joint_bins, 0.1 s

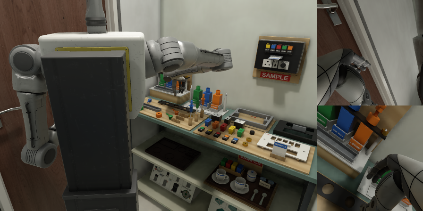R joints 56 63 -76 105 37 -79 108, 678 -370 121, 0 0 -100, 74 -67 0, 58, tips 13 14 133, 26 88 135, 7 88 135, -11 43 71. L joints -6 9 -18 136 -129 -96 -123, 204 318 441, -28 33 90, 0 -94 35, 104, tips 9 10 133, 25 -112 135, 6 -113 135, -11 -113 131. Torso joints 801. Base. Camera -701 -161 612, 92 -5 -39, -6 -100 0

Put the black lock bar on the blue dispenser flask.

123 123 127 122 122 131 130 142 128 128 128 128 128 128 128 128 128 128 128 128 128 128 128 128 128 128 128 255 128 128 128 128 128 128 128 128 128 128 128 128 128 128 128 128
